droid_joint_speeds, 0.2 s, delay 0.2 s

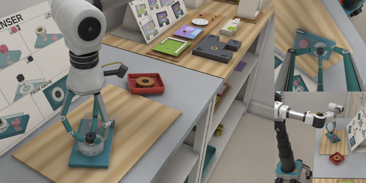R joints 79 8 -95 75 -99 81 135, 502 116 60, 0 0 -100, -39 92 0, 28, tips 0 -21 198, 17 10 199, -17 10 199. Torso joints 423. Camera 73 537 592, 47 -68 -56, -81 -58 2

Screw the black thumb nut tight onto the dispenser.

[0.04, -0.01, -0.06, -0.01, 0.07, -0.03, -2.19, 0.83, 0.000, 0.000, 0.000, 0.011, 0.006, 0.002, -0.005, 0.005, -0.001, 0.000]
